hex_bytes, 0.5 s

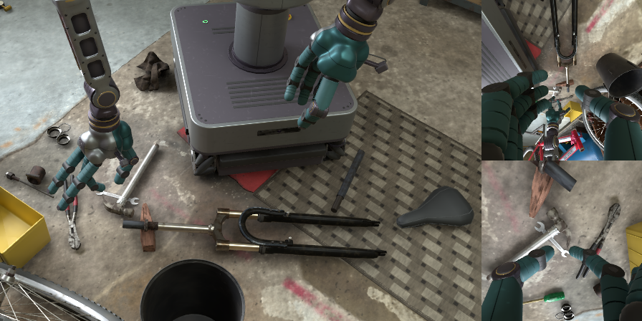R -315 1298 992, -5 99 -10, -81 -10 -58, 32, tips 0 -31 232, 37 164 206, 0 29 235, -37 164 207. L 221 890 934, -28 96 -6, -6 -8 -99, 59, tips 0 45 232, 37 -42 235, 0 -42 235, -37 -41 235. Camera 1402, 5 76 65, 100 -7 0

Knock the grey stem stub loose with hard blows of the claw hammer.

8588DA8787E282C6BAD778008008008008008008008008008008008007FE800801800800801B53800800800800800800800800800800800800
